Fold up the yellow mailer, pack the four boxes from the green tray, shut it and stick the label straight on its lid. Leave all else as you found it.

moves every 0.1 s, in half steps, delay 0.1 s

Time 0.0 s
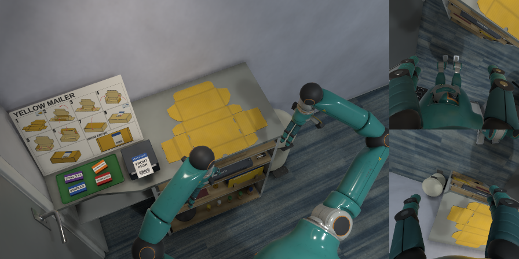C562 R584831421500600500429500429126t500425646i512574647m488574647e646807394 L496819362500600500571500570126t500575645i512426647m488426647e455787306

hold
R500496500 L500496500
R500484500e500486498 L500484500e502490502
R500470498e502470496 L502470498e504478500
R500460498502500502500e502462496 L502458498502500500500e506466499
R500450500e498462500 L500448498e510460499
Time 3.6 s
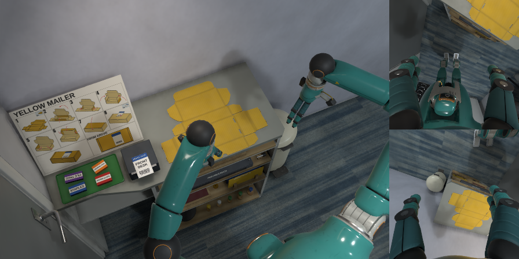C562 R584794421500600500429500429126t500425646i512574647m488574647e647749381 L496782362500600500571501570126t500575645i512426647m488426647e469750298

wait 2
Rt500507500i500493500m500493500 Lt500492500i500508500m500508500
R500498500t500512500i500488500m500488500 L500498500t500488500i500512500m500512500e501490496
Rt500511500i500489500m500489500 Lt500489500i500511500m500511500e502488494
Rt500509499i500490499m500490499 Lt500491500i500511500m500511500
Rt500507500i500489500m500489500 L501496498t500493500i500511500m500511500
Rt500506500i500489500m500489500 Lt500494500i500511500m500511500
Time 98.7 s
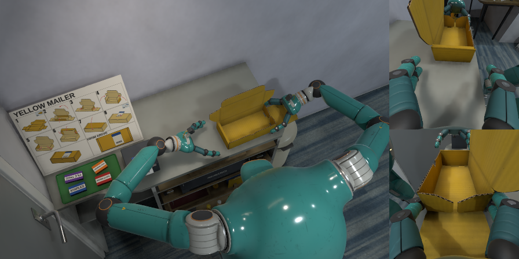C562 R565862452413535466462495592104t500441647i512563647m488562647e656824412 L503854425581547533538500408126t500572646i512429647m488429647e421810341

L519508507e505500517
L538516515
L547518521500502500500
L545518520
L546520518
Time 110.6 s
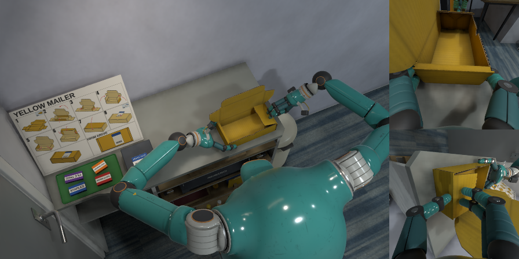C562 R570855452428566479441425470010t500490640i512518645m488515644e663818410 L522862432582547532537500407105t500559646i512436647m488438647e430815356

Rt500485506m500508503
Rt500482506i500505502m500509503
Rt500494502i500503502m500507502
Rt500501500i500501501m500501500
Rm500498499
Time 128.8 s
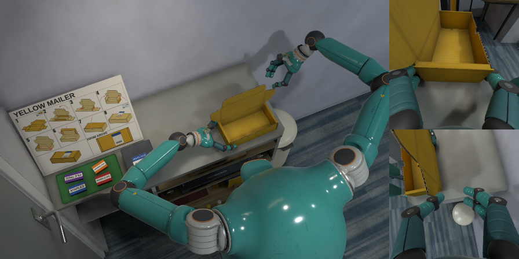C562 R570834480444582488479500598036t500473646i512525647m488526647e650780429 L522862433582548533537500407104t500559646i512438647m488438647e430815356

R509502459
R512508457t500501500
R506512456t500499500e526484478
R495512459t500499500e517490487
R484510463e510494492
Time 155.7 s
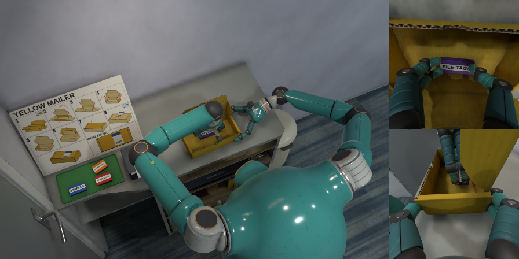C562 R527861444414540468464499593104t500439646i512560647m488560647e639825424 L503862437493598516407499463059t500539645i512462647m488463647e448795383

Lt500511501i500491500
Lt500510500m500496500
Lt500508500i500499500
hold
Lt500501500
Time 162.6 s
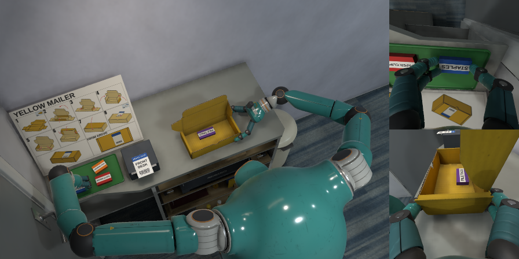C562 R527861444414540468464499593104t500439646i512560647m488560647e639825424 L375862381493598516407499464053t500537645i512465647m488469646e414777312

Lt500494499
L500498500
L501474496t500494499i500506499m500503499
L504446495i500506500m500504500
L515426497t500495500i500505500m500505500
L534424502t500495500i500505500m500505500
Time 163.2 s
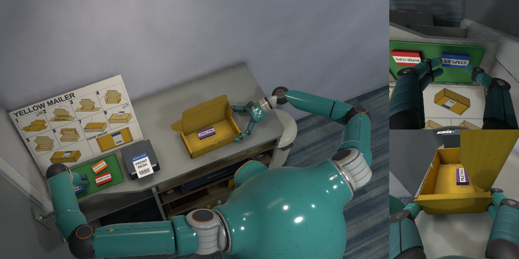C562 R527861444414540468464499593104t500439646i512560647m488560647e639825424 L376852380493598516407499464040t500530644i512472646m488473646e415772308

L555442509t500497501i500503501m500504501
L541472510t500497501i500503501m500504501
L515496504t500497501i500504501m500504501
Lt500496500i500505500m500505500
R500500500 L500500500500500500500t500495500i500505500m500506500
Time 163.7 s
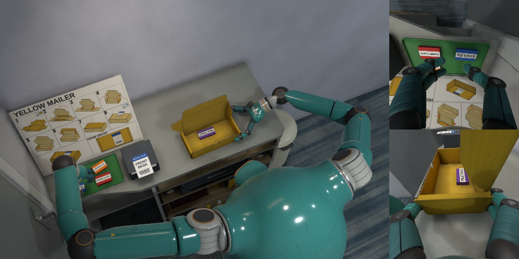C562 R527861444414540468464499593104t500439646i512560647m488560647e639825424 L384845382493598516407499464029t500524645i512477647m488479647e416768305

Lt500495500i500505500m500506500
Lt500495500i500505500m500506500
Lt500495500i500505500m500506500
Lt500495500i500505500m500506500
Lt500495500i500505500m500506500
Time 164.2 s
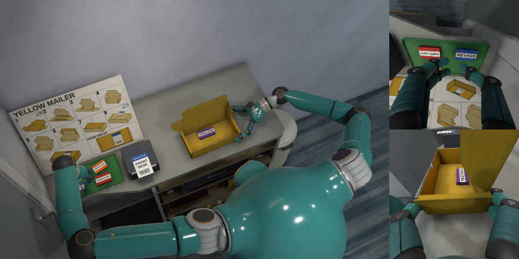C562 R527861444415541468464499593104t500439646i512560647m488560647e639825424 L384844381493598516407499464013t500517645i512484647m488488647e416768305

Lt500495500i500505500m500506500
Lt500495500i500505500m500506500
Lt500495500i500505500
L497502500t500506500i500495500m500490500
L494506501t500515500i500485500m500481500
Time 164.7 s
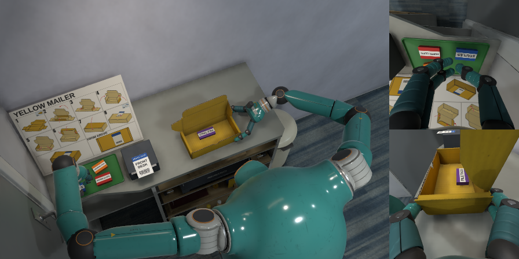C562 R527861444414540468464499593104t500439646i512560647m488560647e639825424 L384845381493598516407499464003t500511645i512490647m488493647e416768305

L491510498t500523500i500477500m500473500
L490512497500502500500t500526500i500473500m500472500
L488514498t500523500i500476500m500475500
L487516500m500484499
L484516497
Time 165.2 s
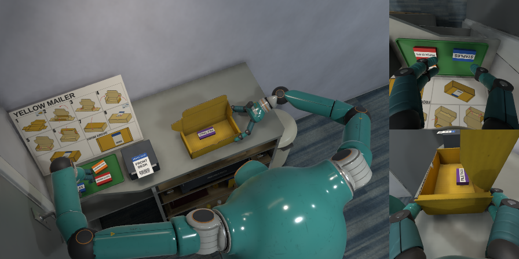C562 R527861444414540468464499593104t500439646i512560647m488560647e639825424 L381848381493598516406499465070t500545646i512457647m488457647e416770307

L484516497500502500500
L484516497
L486516499t500501500
L486514499500502500500
L488512498
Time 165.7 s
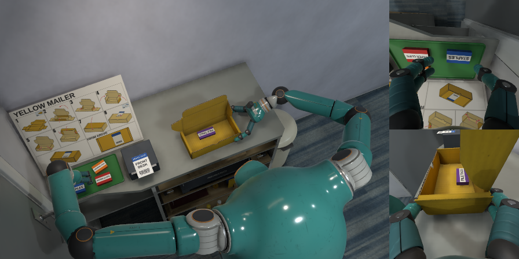C562 R527861444414540468464499593104t500439646i512560647m488560647e639825424 L377852381493598516406499466076t500547646i512454647m488454647e415772308

L490512500
L492510501
L490508500
L493506499
L496510499
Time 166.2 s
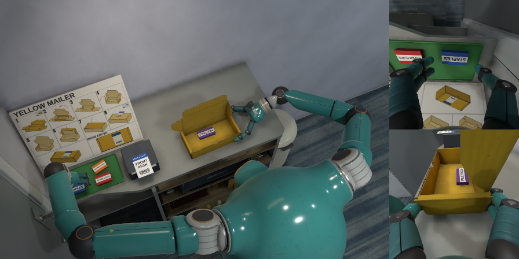C562 R527861444414540468464499593104t500439646i512560647m488560647e639825424 L374854380494598516406499467076t500547646i512454647m488454647e415774310

L497518500
L497526500
L499528502
L499528504500502500500
L499528504
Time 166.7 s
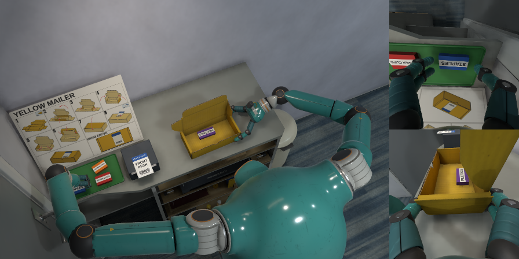C562 R527861444414540468464499593104t500439646i512560647m488560647e639825424 L374861381494598516406499467076t500547646i512454647m488454647e414777311

L499526502
L500514500
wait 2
L500506500i500499500
Rt500528501m500477501 L502508501t500496500i500504500m500504500
Lt500495500i500505500m500505500
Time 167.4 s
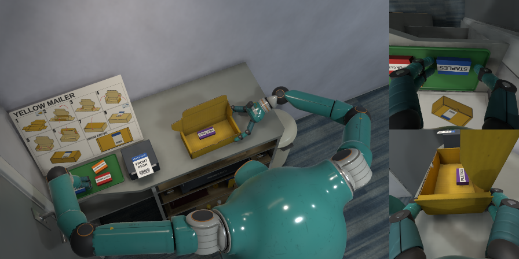C562 R527861444414540468464499593104t500439646i512560647m488560647e639825424 L374864381494598517406500467076t500547646i512454647m488454647e414779312

Li500505500m500505500
Lt500496500i500506500m500505500
Lt500496500m500505500
Lt500495500m500505500
Lt500495500m500505500
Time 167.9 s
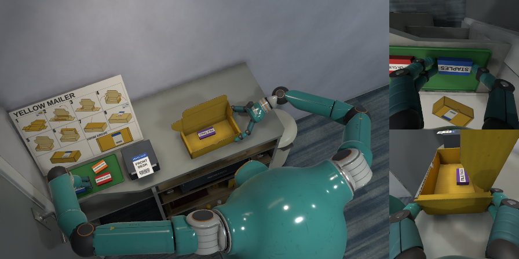C562 R527861444414540468464499593104t500439646i512560647m488561647e639825424 L374864381495598517406500467064t500540646i512457646m488461647e414779312

Lt500501500i500506501m500501500
Lm500499500
Lt500498500i500502501m500502500
Lt500493499i500505500m500505499
Lt500489498i500507500m500507499
Li500509500m500508499
Li500509500m500510499
Lt500492499m500511499
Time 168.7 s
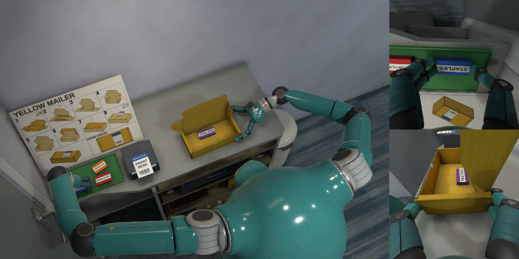C562 R527861444414540468464499593104t500439646i512560647m488561647e639825424 L374864381495598517406501467060t500537645i512459646m488461646e414779312

Lm500512499
L497506497499500502500
hold
L497500497
L498474496
L502444494
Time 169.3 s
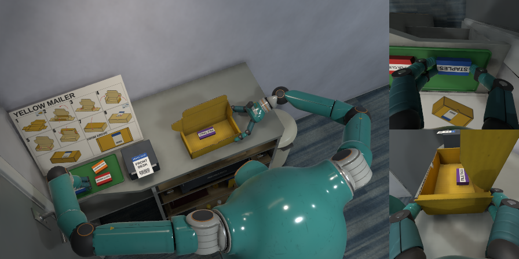C562 R527861444414540468464499593104t500439646i512560647m488560647e639825424 L374862381495599516406500467059t500538645i512461646m488462647e414778312

L513422497
L528420500500498500500
L556434510
L583456519
L598474526
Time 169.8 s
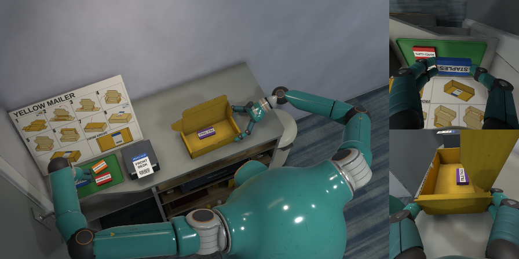C562 R527861444414540468464499593104t500439646i512560647m488560647e639825424 L386844382494598516406500466059t500538645i512461646m488462647e416769305

L602484527
L604486529
L604488529e499494514
L604490531
L604490531
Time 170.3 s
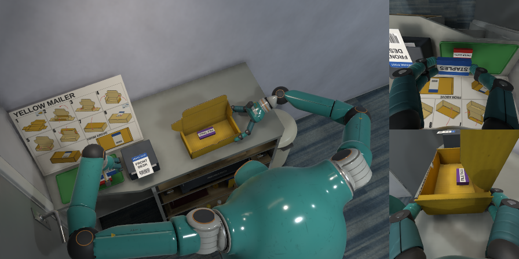C562 R527861444414540468464499593104t500439646i512560647m488561647e639825424 L413840390493598516406499466059t500538645i512461646m488462647e416767308

L602492530500498497500
L604494531
L604498531
L603502533500498500500
L604506534e502522579
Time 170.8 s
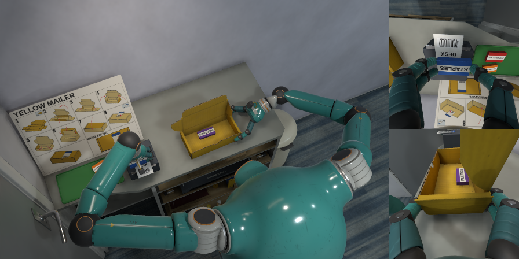C562 R527861444415541468464499593104t500439646i512560647m488560647e639825424 L441839399493598516406500465059t500538645i512461646m488462647e415773322

L604508534e508522587
L603508533500498497500e514524590
L603506533
L601506535
L601508535500498500500
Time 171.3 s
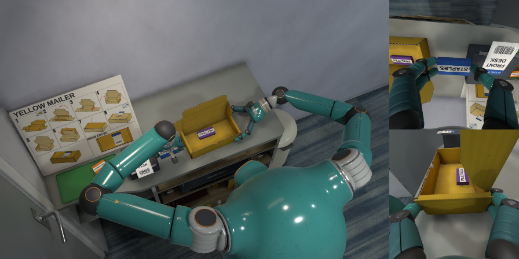C562 R527861444415541468464499593104t500439646i512560647m488560647e639825424 L469841408494598516407500464059t500538645i512461646m488462647e419779347

L602508537
L602508540
L599510543
L597512546500498500500e571512587
L590518546
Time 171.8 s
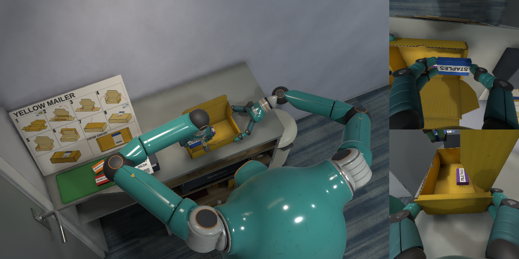C562 R527861444415541468464499593104t500439646i512560647m488560647e639825424 L496843420493599516408500462059t500538645i512461646m488462647e435785373

L576524543
L547540531
L518554522
L497552526
L486540535
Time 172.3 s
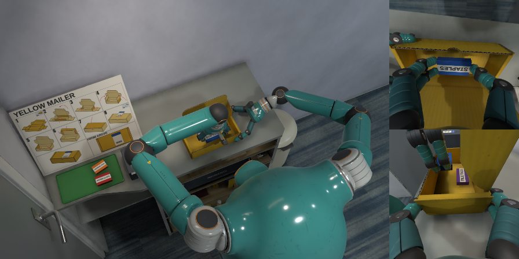C562 R527861444415541468464499593104t500439646i512560647m488561647e639825424 L506854429493599516408500462059t500538645i512461646m488462647e446792382

L482528540
L484518541
L488516527
L494518511t500493499i500503500m500507499
L499512502t500498500i500501500m500503500
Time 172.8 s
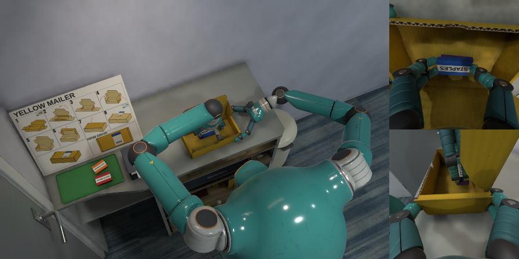C562 R527861444414540468464499593104t500439646i512560647m488561647e639825424 L503860437493599516408500462060t500538645i512461646m488462647e447795383

Lt500501500i500499500m500499500
Lt500502500i500498500m500498500
Lt500503500i500496500m500497500
Lt500504500i500495500m500496500
Lt500506500m500495500
Li500497500
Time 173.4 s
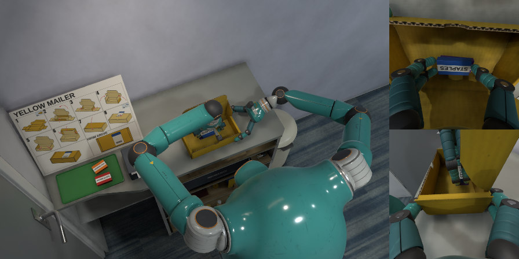C562 R527861444414540468464499593104t500439646i512560647m488561647e639825424 L503861437493598516408500462068t500543645i512457646m488458647e447795383

hold
hold
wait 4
L500496500
L502476494
L506452487
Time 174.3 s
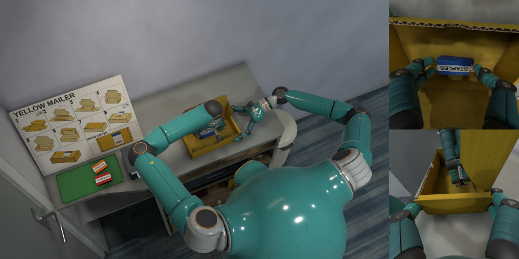C562 R527861444414540468464499593104t500439646i512560647m488561647e639825424 L503860436493598516408500462074t500546645i512455646m488455647e447794383

L512436466
L514434449t500499500i500501500e484458492
L490444437
L457456436
L429474441
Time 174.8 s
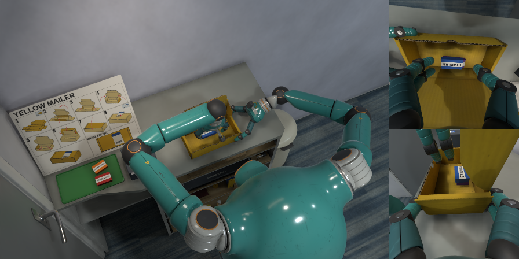C562 R527861444414540468464499593104t500439646i512560647m488561647e639825424 L503844425493598517408500462073t500546645i512455646m488455647e439785377

L413486449
L405492455
L404494459
L404494462
L403494464
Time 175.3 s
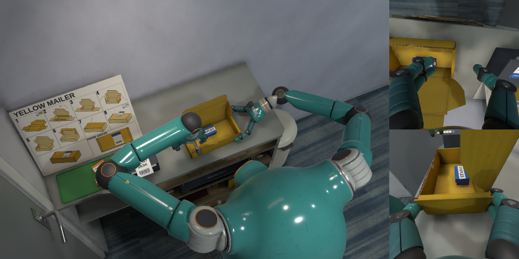C562 R527861444414540468464499593104t500439646i512560647m488560647e639825424 L479841411493598516408500462073t500546645i512455646m488455647e422781354

L402496465500502500500
L400498467e471472403
L400496467
L399496468
L400498467499502502500
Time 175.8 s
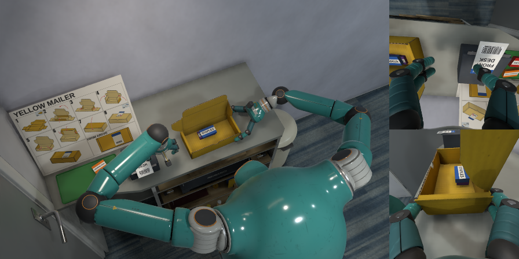C562 R527861444414540468464499593104t500439646i512560647m488561647e639825424 L452840402494598516407501463073t500546645i512455646m488455647e415774328

L400500467
L401502470
L399506471
L400512474
L401518475
